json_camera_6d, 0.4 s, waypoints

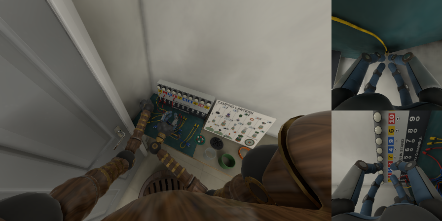R 55 38 869, 44 -73 53, -64 16 75, 35, tips 0 -27 179, 28 0 179, 0 27 179, -27 0 179. L -212 -65 1160, -26 -16 95, -49 87 2, 19, tips 0 19 179, 19 0 178, 0 -19 179, -19 0 179. Base. Head -10 54. Camera 945, 0 -58 -81
{"right": {"position": [0.055, 0.038, 0.869], "rotation": [0.631, 0.668, 0.395, -0.640, 0.160, 0.751], "gripper": 0.035, "thumb": [0.000, -0.027, 0.179], "index": [0.028, 0.000, 0.179], "middle": [0.000, 0.027, 0.179], "ring": [-0.027, 0.000, 0.179]}, "left": {"position": [-0.212, -0.065, 1.160], "rotation": [0.834, 0.461, 0.303, -0.489, 0.872, 0.016], "gripper": 0.019, "thumb": [0.000, 0.019, 0.179], "index": [0.019, 0.000, 0.178], "middle": [0.000, -0.019, 0.179], "ring": [-0.019, 0.000, 0.179]}, "base": [0.000, 0.000, 0.000], "head": [-0.183, 0.948]}

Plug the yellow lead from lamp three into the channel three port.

{"right": {"position": [0.055, 0.038, 0.869], "rotation": [0.631, 0.668, 0.395, -0.640, 0.160, 0.751], "gripper": 0.035, "thumb": [0.000, -0.027, 0.179], "index": [0.028, 0.000, 0.179], "middle": [0.000, 0.027, 0.179], "ring": [-0.027, 0.000, 0.179]}, "left": {"position": [-0.212, -0.059, 1.170], "rotation": [0.833, 0.457, 0.312, -0.489, 0.872, 0.030], "gripper": 0.018, "thumb": [0.000, 0.018, 0.179], "index": [0.019, 0.000, 0.179], "middle": [0.000, -0.019, 0.178], "ring": [-0.020, 0.000, 0.179]}, "base": [0.000, 0.000, 0.000], "head": [-0.182, 0.947]}
